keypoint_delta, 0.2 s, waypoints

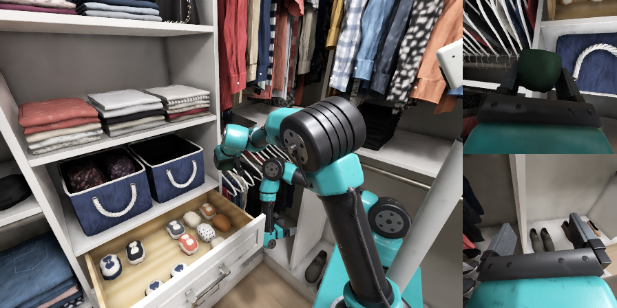R 324 912 890, 91 7 41, 42 -30 -86, 94. L -31 425 784, -22 80 56, -93 0 -37, 62. Camera 1572, 0 45 89, 100 0 0

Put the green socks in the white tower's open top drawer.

R500500500498501504502499496 L464519469509507496503507489
